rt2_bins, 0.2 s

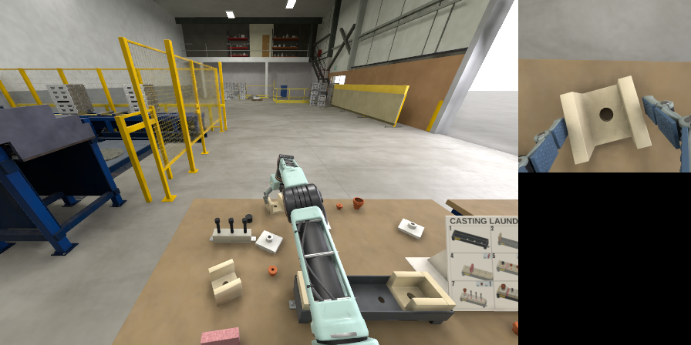R 806 40 68, 30 8 -95, 29 -96 0, 108. Base. Camera 12 135 652, 89 0 -46, 0 -100 0

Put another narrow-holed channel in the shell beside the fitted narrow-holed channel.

0 128 128 128 128 128 128 56 128 128 128
